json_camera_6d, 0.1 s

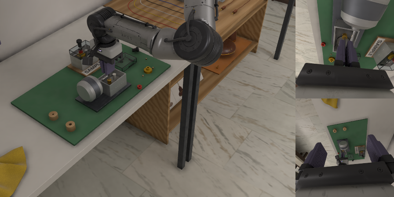R -402 -150 871, 1 75 66, -79 -40 46, 94. L -131 -99 1204, 1 74 67, -79 -40 46, 5. Camera 833, -1 -75 -67
{"right": {"position": [-0.402, -0.150, 0.871], "rotation": [-0.615, 0.529, -0.585, -0.788, -0.403, 0.465], "gripper": 0.094}, "left": {"position": [-0.131, -0.099, 1.204], "rotation": [-0.614, 0.532, -0.583, -0.789, -0.404, 0.463], "gripper": 0.005}}

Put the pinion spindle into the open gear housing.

{"right": {"position": [-0.402, -0.150, 0.871], "rotation": [-0.615, 0.529, -0.585, -0.789, -0.403, 0.464], "gripper": 0.094}, "left": {"position": [-0.131, -0.096, 1.208], "rotation": [-0.614, 0.531, -0.583, -0.789, -0.404, 0.463], "gripper": 0.000}}
